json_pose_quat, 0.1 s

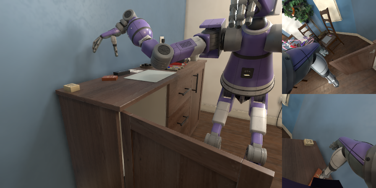R 404 -659 963, 12 -19 -97, 68 -70 22, 96, tips 15 -12 123, 21 106 124, 4 106 125, -13 107 122. L 519 -46 1062, 0 0 -100, -100 0 0, 96, tips 15 12 123, 21 -106 124, 4 -106 125, -13 -107 122. Camera 1053 -4 1033, -79 -52 -33, -55 84 -3
{"right": {"position": [0.404, -0.659, 0.963], "rotation": [0.112, 0.922, 0.369, 0.023], "gripper": 0.096, "thumb": [0.015, -0.012, 0.123], "index": [0.021, 0.106, 0.124], "middle": [0.004, 0.106, 0.125], "ring": [-0.013, 0.107, 0.122]}, "left": {"position": [0.519, -0.046, 1.062], "rotation": [0.000, -0.707, 0.707, 0.000], "gripper": 0.096, "thumb": [0.015, 0.012, 0.123], "index": [0.021, -0.106, 0.124], "middle": [0.004, -0.106, 0.125], "ring": [-0.013, -0.107, 0.122]}}

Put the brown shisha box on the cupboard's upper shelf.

{"right": {"position": [0.385, -0.643, 0.943], "rotation": [0.061, 0.943, 0.326, 0.010]}}
